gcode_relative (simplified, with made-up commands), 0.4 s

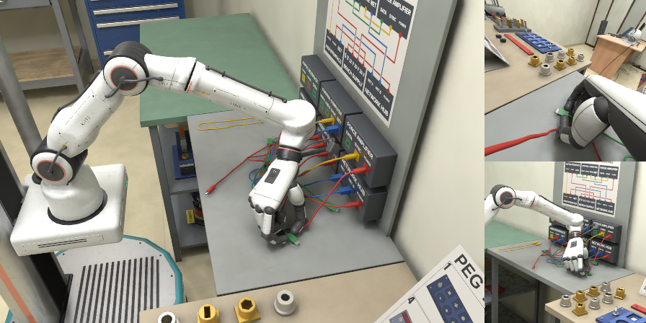R 627 -304 -3, 21 -34 -92, -86 -50 -1, 3, tips 25 49 154, 26 84 156, 9 62 105, -14 57 94, -30 56 84. Base. Camera 428 -953 775, 11 78 -62, 99 -16 -3

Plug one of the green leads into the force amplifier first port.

G91 G1 X0.0 Y0.0 Z0.0 A0.0 B0.0 C0.0 S0.0
M100 (thumb) 1.5 11.9 -5.7
M100 (index) 1.8 -11.8 -6.1
M100 (middle) 0.2 -0.5 -8.1
M100 (ring) 0.2 -0.3 -5.6
M100 (little) 1.2 0.5 -6.0
